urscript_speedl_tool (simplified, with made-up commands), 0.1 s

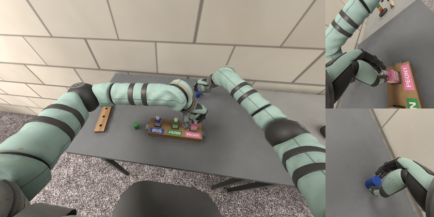R 204 493 507, 0 100 0, -47 -1 88, 31, tips 13 19 104, 20 62 105, 6 62 104. L 130 425 268, 0 100 0, -93 0 -36, 13, tips 13 -26 104, 20 -50 105, 5 -52 105. Base. Head 8 45. Camera 525, -1 78 62, 100 2 0

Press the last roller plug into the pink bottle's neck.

right: speedl(in_tool([0.000, 0.002, 0.005, 0.00, 0.00, 0.00]), a=5)
right: rq_move(178)
right: set_thumb([0.000, 0.000, 0.000])
right: set_index([0.000, 0.033, 0.010])
right: set_middle([0.000, -0.016, 0.005])
left: speedl(in_tool([0.000, 0.000, 0.000, 0.00, 0.00, 0.00]), a=5)
left: rq_move(189)
left: set_thumb([-0.001, 0.026, 0.000])
left: set_index([0.000, -0.058, 0.000])
left: set_middle([0.000, -0.037, 0.000])
set_base([0.000, 0.000, 0.00])
set_head([0.00, 0.00])
